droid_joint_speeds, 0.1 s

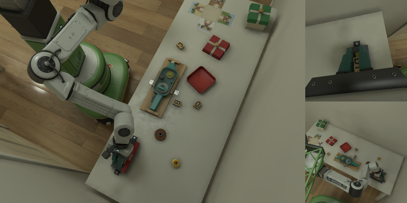R joints 111 104 -125 112 52 -66 -60, 476 -583 83, -14 -56 -82, -97 23 0, 17. Torso joints 362. Base. Camera 725 -641 1165, -14 31 -94, 97 22 -7

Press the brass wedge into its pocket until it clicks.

[0.14, 0.10, 0.33, 0.23, 0.16, -0.25, -0.10, 0.44, 0.012, 0.000, 0.000, 0.00]
